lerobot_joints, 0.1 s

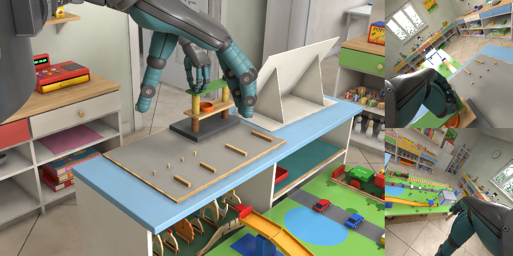R joints 36 123 -13 133 108 -58 34, 387 -361 485, 0 0 -100, 100 0 0, 96, tips 15 -12 123, 21 106 124, 4 106 125, -13 107 122. L joints 84 88 -102 94 123 -53 -67, 460 469 190, -1 1 -100, -54 84 1, 20, tips 16 -28 124, 23 -63 125, 6 -64 125, -10 -43 56. Torso joints 488. Base. Camera 351 -829 682, 7 89 -44, 100 -7 1
{"right_j1.pos": 35.8, "right_j2.pos": 123.4, "right_j3.pos": -12.8, "right_j4.pos": 132.7, "right_j5.pos": 108.2, "right_j6.pos": -58.5, "right_j7.pos": 34.0, "right_grip.pos": 100, "right_thumb_x.pos": 14.9, "right_thumb_y.pos": -12.0, "right_thumb_z.pos": 123.1, "right_index_x.pos": 21.1, "right_index_y.pos": 105.6, "right_index_z.pos": 124.2, "right_middle_x.pos": 4.0, "right_middle_y.pos": 106.3, "right_middle_z.pos": 125.3, "right_ring_x.pos": -12.5, "right_ring_y.pos": 106.7, "right_ring_z.pos": 121.6, "left_j1.pos": 84.4, "left_j2.pos": 88.0, "left_j3.pos": -101.7, "left_j4.pos": 94.4, "left_j5.pos": 123.4, "left_j6.pos": -53.3, "left_j7.pos": -67.0, "left_grip.pos": 21, "left_thumb_x.pos": 15.8, "left_thumb_y.pos": -28.2, "left_thumb_z.pos": 123.8, "left_index_x.pos": 23.5, "left_index_y.pos": -63.0, "left_index_z.pos": 124.9, "left_middle_x.pos": 6.2, "left_middle_y.pos": -64.2, "left_middle_z.pos": 124.7, "left_ring_x.pos": -10.0, "left_ring_y.pos": -42.6, "left_ring_z.pos": 55.9, "t1.pos": 487.7, "forward.pos": 0.0, "left.pos": 0.0, "turn_left.pos": 0.0}

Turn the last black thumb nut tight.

{"right_j1.pos": 35.9, "right_j2.pos": 123.3, "right_j3.pos": -13.4, "right_j4.pos": 133.1, "right_j5.pos": 107.6, "right_j6.pos": -57.9, "right_j7.pos": 34.3, "right_grip.pos": 100, "right_thumb_x.pos": 14.9, "right_thumb_y.pos": -12.0, "right_thumb_z.pos": 123.1, "right_index_x.pos": 21.1, "right_index_y.pos": 105.6, "right_index_z.pos": 124.3, "right_middle_x.pos": 3.9, "right_middle_y.pos": 106.3, "right_middle_z.pos": 125.3, "right_ring_x.pos": -12.6, "right_ring_y.pos": 106.7, "right_ring_z.pos": 121.6, "left_j1.pos": 86.6, "left_j2.pos": 79.1, "left_j3.pos": -104.4, "left_j4.pos": 82.5, "left_j5.pos": 130.2, "left_j6.pos": -70.6, "left_j7.pos": -93.6, "left_grip.pos": 6, "left_thumb_x.pos": 15.7, "left_thumb_y.pos": -52.2, "left_thumb_z.pos": 115.8, "left_index_x.pos": 21.5, "left_index_y.pos": -51.2, "left_index_z.pos": 120.9, "left_middle_x.pos": 5.9, "left_middle_y.pos": -53.5, "left_middle_z.pos": 120.1, "left_ring_x.pos": -10.0, "left_ring_y.pos": -43.6, "left_ring_z.pos": 55.9, "t1.pos": 491.6, "forward.pos": 0.0, "left.pos": 0.0, "turn_left.pos": 0.0}
